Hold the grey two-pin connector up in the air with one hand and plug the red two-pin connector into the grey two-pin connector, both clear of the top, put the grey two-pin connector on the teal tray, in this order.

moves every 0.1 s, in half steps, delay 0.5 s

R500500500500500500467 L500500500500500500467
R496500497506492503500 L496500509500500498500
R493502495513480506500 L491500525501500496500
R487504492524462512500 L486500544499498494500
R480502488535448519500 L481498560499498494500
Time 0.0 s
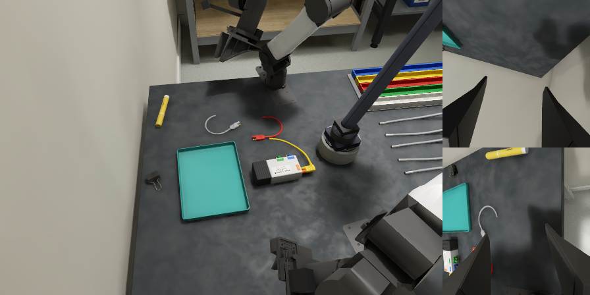C552 R490644455457575449478546586075 L517645289427568504498504400075

R476502488540440524500 L477496569497498493500
R474502487542438524500 L479496573497498493500
R474502487542438524500 L478492575499498494500
R472500485542436524500 L477490573499496496500
R474500485540436524500 L480492576499498496500
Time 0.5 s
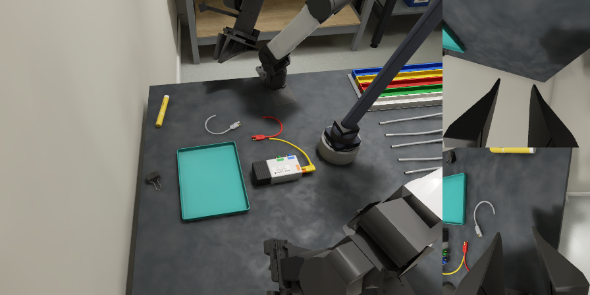C552 R488645453461577450461536585042 L515645295430571504499504400042

R477500484539438523500 L488494577499498494500
R483500479536436525500 L494498578499498494500
R494502475534432524500 L500500579499498494500
R505506470532432524500 L506502578499498494500
R514508466528430523500 L511502577499498492500
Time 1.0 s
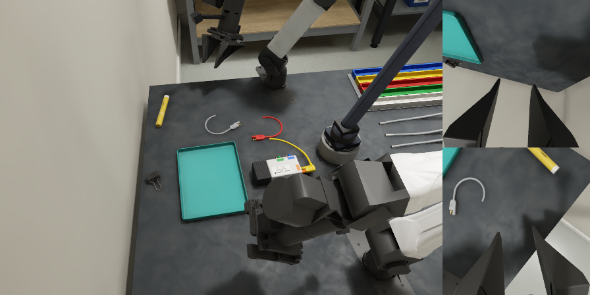C552 R482645449469586459419499558042 L510645313435576501502503400042

R520508465526430523500 L511504577499498494500
R522508465526430523500 L511504577499498494500
R522510465526430523500 L511504577499498494500
R522512465524430523500 L513504577499498494500
R524512466524430523500 L513504577497498493500
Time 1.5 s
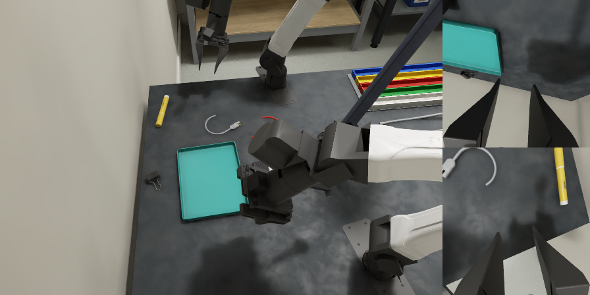C552 R481646443472590467404474510042 L510646330438579500503503400042

R525514464524430523500 L513504577497498493500
R527514462525430521500 L510504571499498494500
R529516465525430521500 L512506559499498496500
R529514465527430521500 L510504545
R526514466525430521500 L507504532498498498500
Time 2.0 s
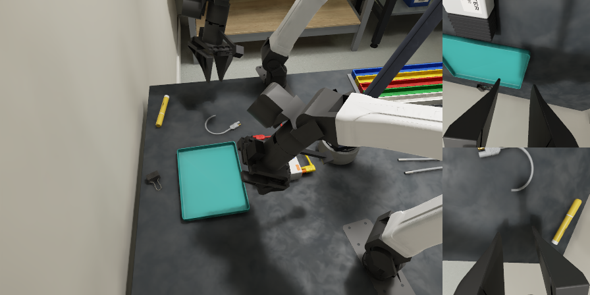C552 R487649433475592470426462445042 L513648351444583500505503400042

R525514464525430521500 L503502519
R523514463525430521500 L500500510
R521512463525430521500
R521510463522430522500
R515516462520436522500
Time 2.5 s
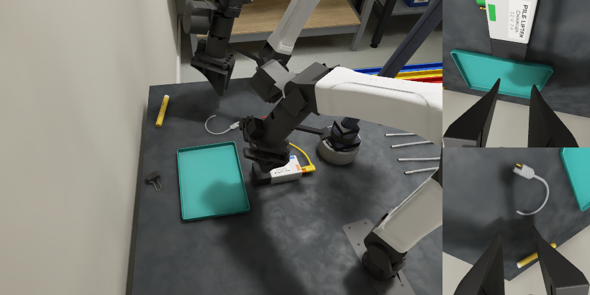C552 R494652424475594475477469408042 L516649365447585498506502400042

R511526463517444519500
R505536470514458513500
R505540483509472508500
R503532494508486503500
R502518500
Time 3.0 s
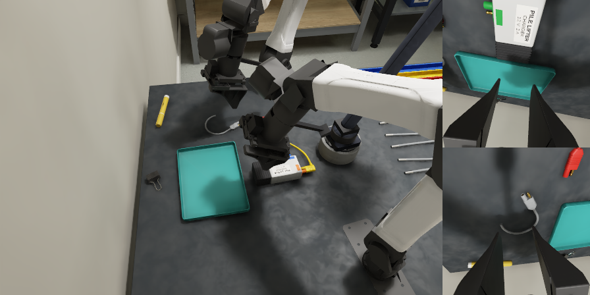C552 R501656415474594479537489408042 L516649367448585498507502400042

hold
hold
R500508502
R503518496500500500500
R504530491498500500495
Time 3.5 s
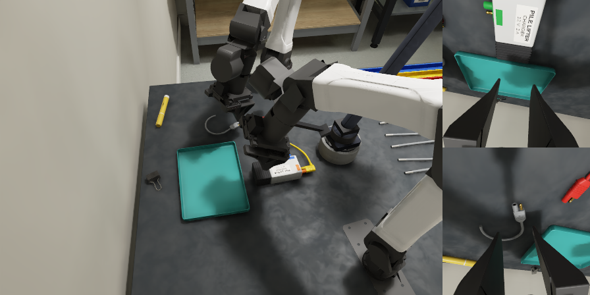C552 R502662410472594479560500420042 L516649367448585498507502400042

R504538491496502499500
R503540494
R505534497498500498500
R504526499
R504516501500500498500
R504510501
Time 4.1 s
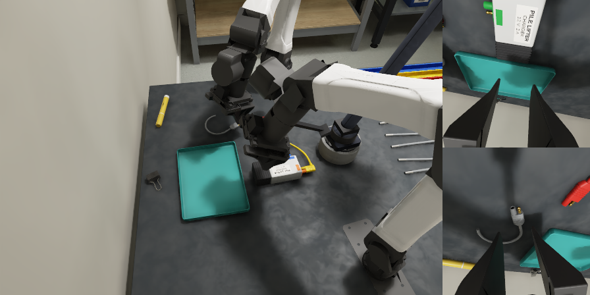C552 R502664409472594478560499420040 L516649367448585498507502400042

hold
hold
R504506501500500498463
hold
hold
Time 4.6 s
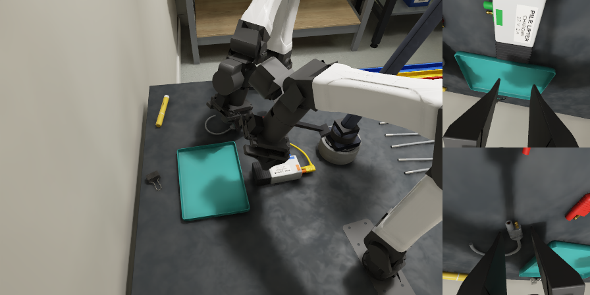C552 R502671408472593477559498420037 L516649367448585498507502400042

hold
hold
hold
R502480500 L500502502
R498452500496500497500 L499504506498500500500
R492418501485502493500 L502510523496498497500
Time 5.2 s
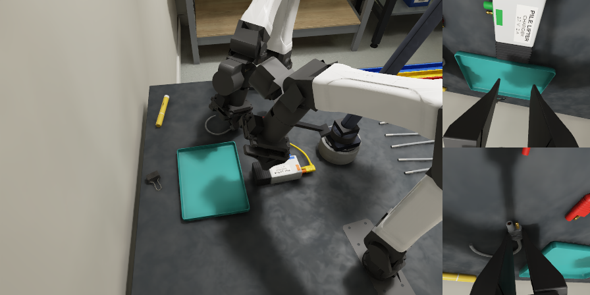C552 R502671408472593477559498420016 L516649367448585498507502400042

R483402503472506489500 L506514546497498495500
R476418508456510482500 L511514573499498494500
R472444511447510476500 L514516594499496492500
R469464515442512473500 L516520604497496491500
R469472515443510476500 L516526602497496491500
R473476513449510481500 L513536584497498491500
R476482512456510484500 L509544563497498493500
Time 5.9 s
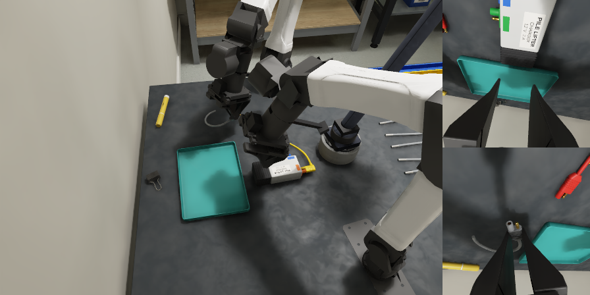C552 R501659409476593470557489419016 L517651371450586497507501400042

R482488509468508488500 L506544536
R487492506477504492500 L503534519
R491496503 L500520510500500498500
hold
L503510505
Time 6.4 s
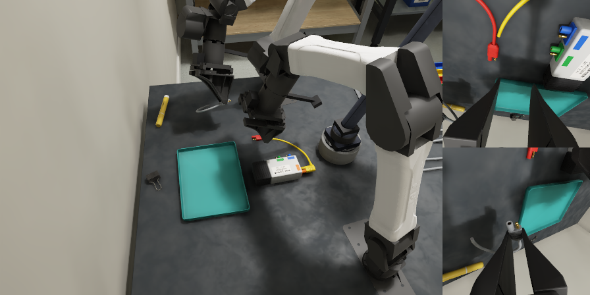C552 R494649412488576437545447428016 L519655392455589496510500400042

R498500500498500500500
L501510504
L496518513502504502500
L492526523503508509495
L490536523504508511500
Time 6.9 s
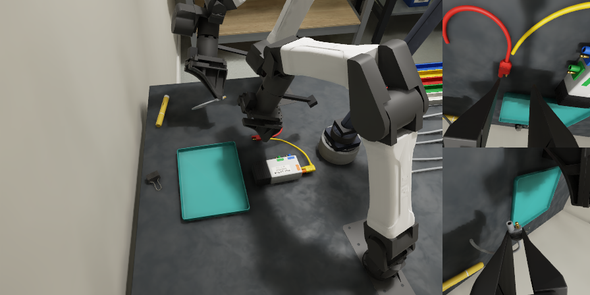C552 R491647414490563423538431438016 L520662398457590495510499401042

L493544515501508508500
L499542508499506504500
L502532502
L502520498
hold
hold
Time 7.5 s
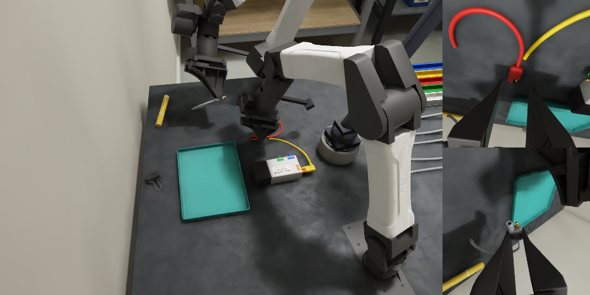C552 R491647414490563423537431438016 L518665402452588499507503400037

L503512496496502499463
hold
hold
hold
hold
hold
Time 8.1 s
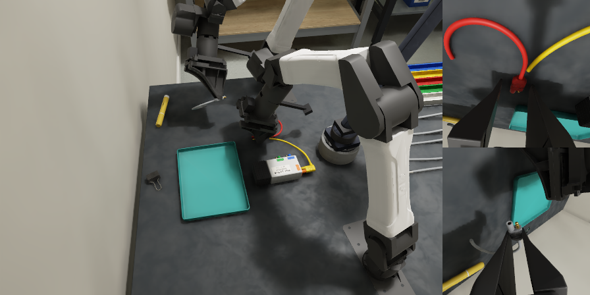C552 R491647414490563423537431438016 L517669402451587501505504400037

R499486482492500497500 L500484498498500500500
R497472461485502495500 L498452498502500500500
R495458440477504494500 L497410491518500501500
R491446425471504493500 L493378481538498503500
R494438420469504492500 L486372463558496506500
R498436418469504490500 L483394450568496508500
R502440419469504490500 L487422439570496506500
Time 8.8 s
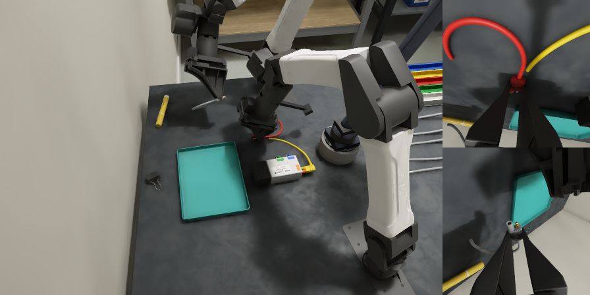C552 R491647414490563423537431438016 L517669402451587500505503400016

R504444421470504488500 L491438437568498506500
R506446424470504486500 L495440436570498506500
R502448423472504487500 L495436438570498508500
R500454423472504487500 L493432440572498509500
R498454422472504487500 L491430439574498509500
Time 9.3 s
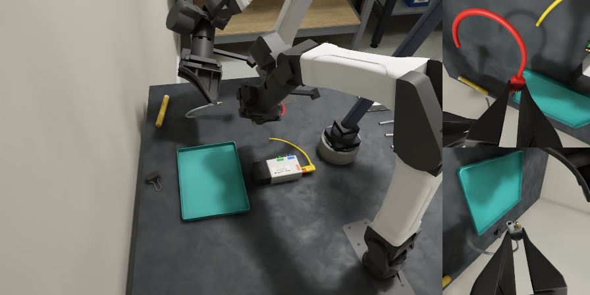C552 R489635396490546412528416453016 L515645396448581527507536407016

R500452423472506487500 L489430437574496509500
R499452427474506487500 L489430439570498508500
R498454433475504489500 L486436441563498509500
R496458442479504492500 L483448446552500507500
R496464457482502497500 L481464458536502504500
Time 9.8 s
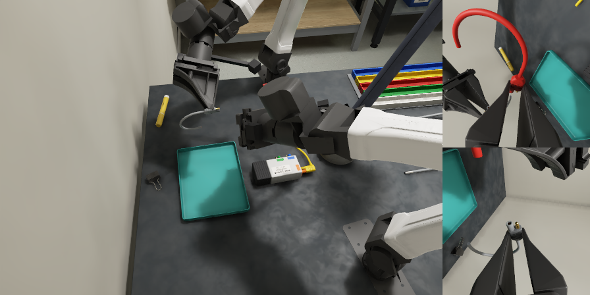C552 R489621377490523403518405475016 L512629381442549565505582443016

R497470469486502499500 L481480470522502504500
R497482483 L489492484512500502500
R497488491
hold
hold
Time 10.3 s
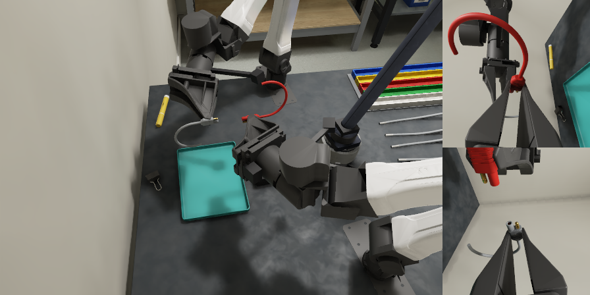C552 R488611361487505401507400494016 L508613366437505578499600493016

R497492495498500500500 L488496498503500505500
L474488495506500513500
L467482494505498515500
L465474494505498517500
L470472495
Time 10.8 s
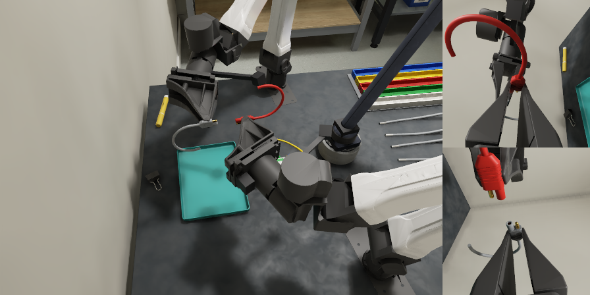C552 R488608358486500401506400500016 L505610363438495578497600504016

L478482496
L489490496
L492494497502500502500
hold
L498492500
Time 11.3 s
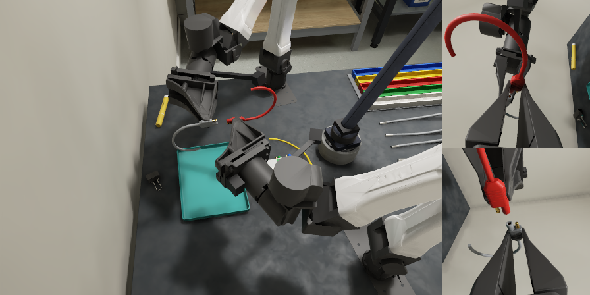C552 R488608358486499401505400500016 L501609362438490578491599506016

L498492500
hold
hold
L494492497
L491492496
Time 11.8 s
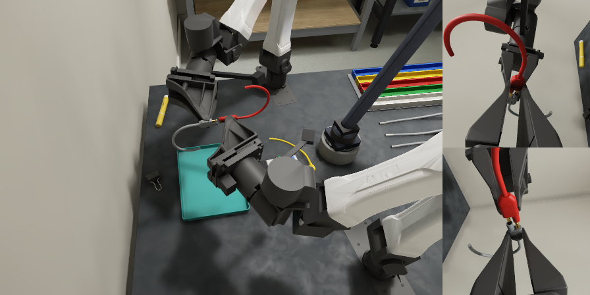C552 R488608358486499401505400500016 L497607361438486577487599507016

L489492496
L491492496
R501494494 L491492496502498500500
R503496494498496502500 L489496496
R509496496498494502500 L485498493500494498500
R515494495500492500500 L481498491500492498500
R529494495500484500500 L472494485502486498500
R545494498500478500500 L463490477504480501500
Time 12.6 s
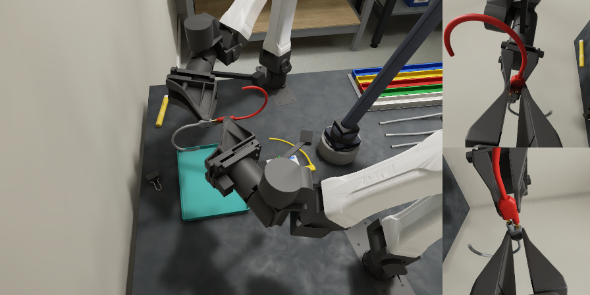C552 R488608358486499401505400500016 L496607361438487577487599507016

R559496498498472502500 L455484470506474503500
R569496500500466502500 L449480465506468503500
R571498501 L448480462
R569500500500466500500
R569500500
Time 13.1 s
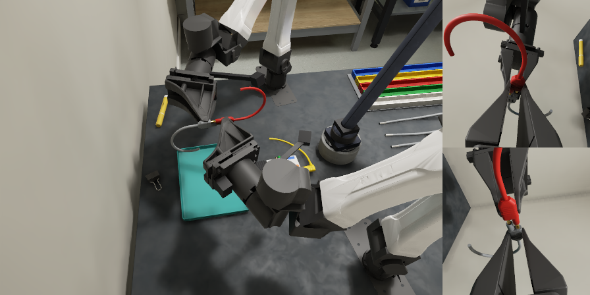C552 R488608357486500401505400499016 L495608361437487577488599507016

hold
R577500502500462500500 L442482459508464501500
R618504511500442498500 L415482430510444500500
R666506524502416498500 L383482394513422496500
R704508541502390498500 L354480360515406495500
R735508559504368499500 L331478330517390495500
R756510568505362497500 L321478307519374493500
R771512577505364497500 L322480291522360492500
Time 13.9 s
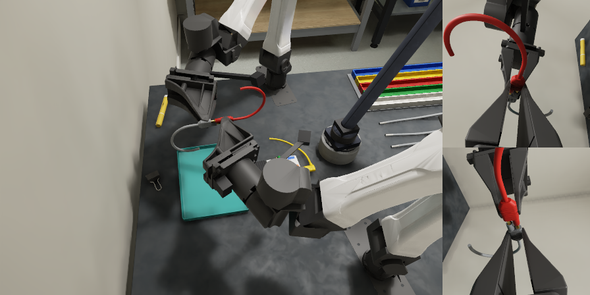C552 R489608357487499401506400500016 L495607360437486576487599507016

R773516575 L325482288522354490500
R771520573507370497500 L325484286524352490500
R767520576509360496500 L321484287524362490500
R753520576509356496500 L320484301522376490500
R697518548507390497500 L354486352518404491500
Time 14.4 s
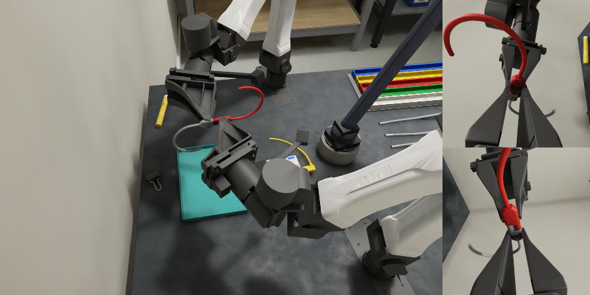C552 R491607357494498400506400501016 L493607359434485574486599507016

R632514522507432497500 L398490413511434494500
R563510509504470499500 L452498463505468495500
R500506500502502498500 L498504502501498496500
R473502501500514498500 L521508516498512498500
R462502505500518500500 L532510524498518498500
